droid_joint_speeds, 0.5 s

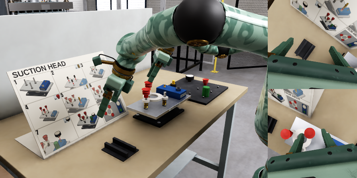R joints 76 -3 -61 76 80 -108 -114, 565 97 170, 36 25 -90, 56 -83 0, 54. L joints -51 121 43 102 -118 65 45, 551 394 153, 37 12 -92, 31 -95 0, 110. Torso joints 312. Base. Camera 75 951 482, 52 -78 -35, -83 -56 0

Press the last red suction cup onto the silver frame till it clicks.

[-0.09, 0.58, 0.01, 0.73, 0.27, -0.37, 0.67, 0.51, 0.00, 0.00, 0.00, 0.00, 0.00, 0.00, 0.00, 0.00, 0.001, 0.000, 0.000, 0.000]
